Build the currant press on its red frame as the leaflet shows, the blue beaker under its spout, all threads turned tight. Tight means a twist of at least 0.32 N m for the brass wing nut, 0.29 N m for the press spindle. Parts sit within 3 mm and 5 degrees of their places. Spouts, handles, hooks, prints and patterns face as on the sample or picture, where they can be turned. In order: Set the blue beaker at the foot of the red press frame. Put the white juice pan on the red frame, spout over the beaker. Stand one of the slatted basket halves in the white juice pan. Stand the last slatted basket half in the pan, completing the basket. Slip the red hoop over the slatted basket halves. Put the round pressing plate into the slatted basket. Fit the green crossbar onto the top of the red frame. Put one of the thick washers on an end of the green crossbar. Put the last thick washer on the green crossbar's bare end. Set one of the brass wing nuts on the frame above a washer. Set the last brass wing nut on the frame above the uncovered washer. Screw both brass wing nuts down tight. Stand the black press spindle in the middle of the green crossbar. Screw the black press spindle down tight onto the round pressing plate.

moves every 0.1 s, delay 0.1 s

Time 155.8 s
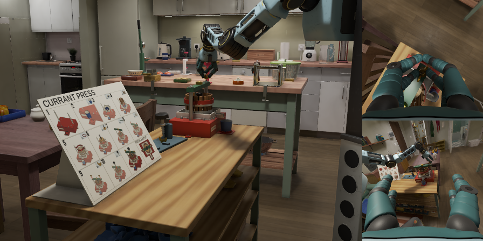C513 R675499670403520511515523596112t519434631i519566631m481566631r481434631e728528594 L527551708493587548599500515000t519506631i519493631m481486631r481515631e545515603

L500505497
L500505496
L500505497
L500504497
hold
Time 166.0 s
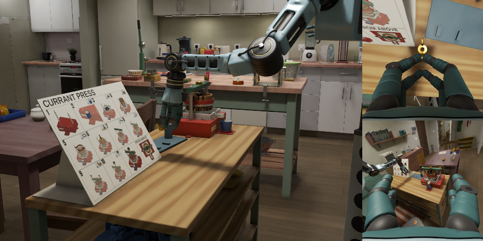C513 R646499695405519476481522596112t519434631i519566631m481566631r481434631e721527641 L489584576489599503528501596000t519506630i519492631m481495630r481505630e554526536

B523478578
B522479575
B520480570
B518482563
B515485555
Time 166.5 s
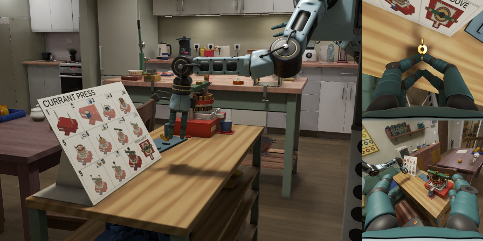C513 R614499706415520451455522587112t519434631i519566631m481566631r481434631e702527676 L496585549489599500501500600000t519506630i519492631m481495630r481505630e571526528

L496504498 B513487546
B510490536
B507493525
B503496512
hold
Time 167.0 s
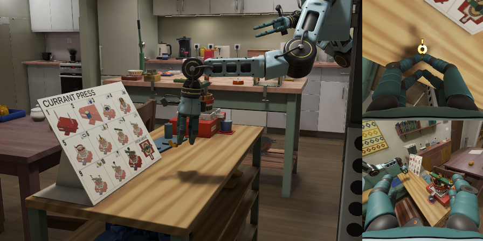C513 R597499708423520440444523580112t519434631i519566631m481566631r481434631e687527693 L502585536490599498487500599000t519506630i519492631m481495630r481505630e581526526

hold
hold
hold
hold
Lt500489495
